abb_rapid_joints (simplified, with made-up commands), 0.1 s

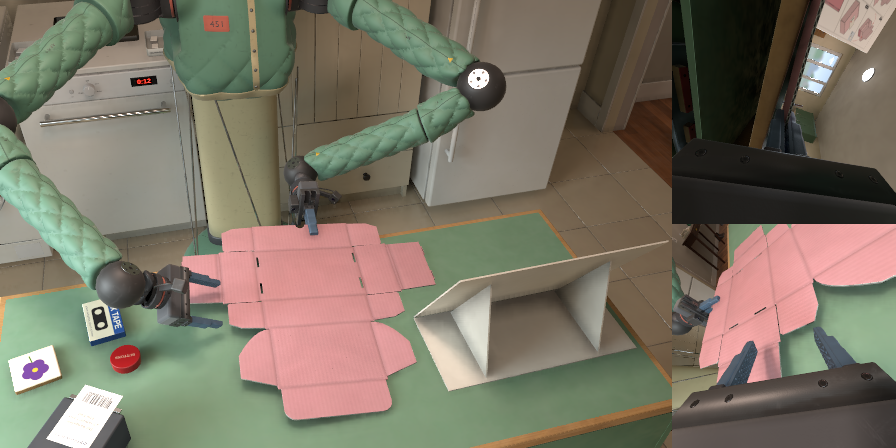R joints 80 39 -97 75 142 -61 118, 886 -121 51, -18 79 -59, 93 -5 -35, 80. L joints 79 40 -126 128 -26 -95 32, 666 124 18, 99 -1 -13, 13 9 99, 2. Torso joints 721. Base. Camera 1851 -88 1092, -74 17 -66, 20 98 3
T_ROB_R: MoveAbsJ [80.1,38.6,-96.5,75.4,141.6,-61.5,118.2], v10, fine, tool0;
T_ROB_R: g_MoveTo 79.7;
T_ROB_L: MoveAbsJ [79.4,39.6,-125.9,128.0,-25.9,-95.1,32.3], v10, fine, tool0;
T_ROB_L: g_MoveTo 2.5;
Set_torso [720.8];
Set_base [0.0,0.0,0.0];

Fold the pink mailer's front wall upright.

T_ROB_R: MoveAbsJ [80.0,37.1,-96.7,75.2,141.4,-60.4,118.9], v80, fine, tool0;
T_ROB_L: MoveAbsJ [78.3,41.3,-123.1,128.9,-23.8,-92.5,32.2], v150, fine, tool0;
T_ROB_L: g_MoveTo 0.0;
